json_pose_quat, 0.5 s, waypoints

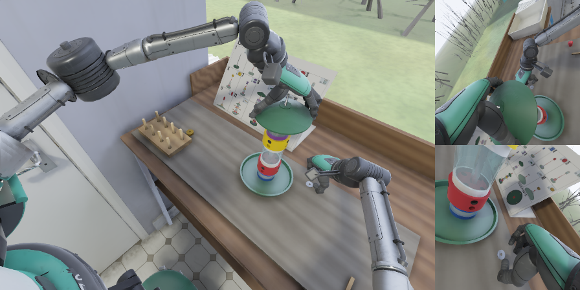R 654 -131 976, 0 0 -100, 71 71 0, 19, tips 17 23 106, 17 71 108, 6 43 74, -10 40 66, -22 39 60. L 583 -8 1214, 1 9 -100, -71 71 5, 96, tips 15 26 116, 21 -117 117, 4 -117 119, -12 -112 119, -29 -109 99. Base. Camera 200 -159 1538, 48 47 -74, 69 -73 -1
{"right": {"position": [0.654, -0.131, 0.976], "rotation": [0.001, -0.383, -0.924, 0.001], "gripper": 0.019, "thumb": [0.017, 0.023, 0.106], "index": [0.017, 0.071, 0.108], "middle": [0.006, 0.043, 0.074], "ring": [-0.010, 0.040, 0.066], "little": [-0.022, 0.039, 0.060]}, "left": {"position": [0.583, -0.008, 1.214], "rotation": [0.024, -0.381, 0.923, 0.039], "gripper": 0.096, "thumb": [0.015, 0.026, 0.116], "index": [0.021, -0.117, 0.117], "middle": [0.004, -0.117, 0.119], "ring": [-0.012, -0.112, 0.119], "little": [-0.029, -0.109, 0.099]}, "base": [0.000, 0.000, 0.000]}

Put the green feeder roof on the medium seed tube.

{"right": {"index": [0.016, 0.071, 0.108], "middle": [0.006, 0.043, 0.075], "ring": [-0.010, 0.040, 0.067], "little": [-0.021, 0.040, 0.059]}, "left": {"position": [0.583, -0.008, 1.218], "rotation": [0.026, -0.381, 0.923, 0.043], "thumb": [0.011, 0.007, 0.122], "index": [0.019, -0.101, 0.123], "middle": [0.005, -0.107, 0.121], "ring": [-0.011, -0.101, 0.122]}}
